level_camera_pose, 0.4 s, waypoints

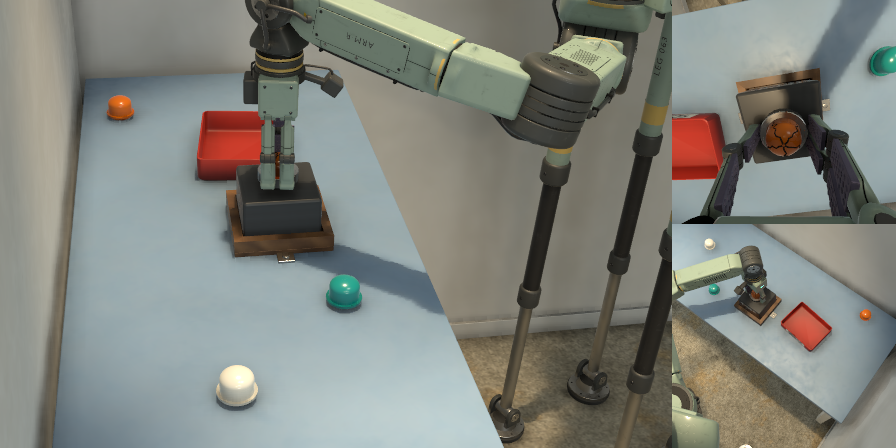R -54 663 1172, 0 100 0, 1 0 -100, 59. Base. Camera 768, 2 54 84, 100 -4 0
R487666543500600500501500400059 B500500500

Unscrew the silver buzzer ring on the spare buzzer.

R487666543500600500547500412043
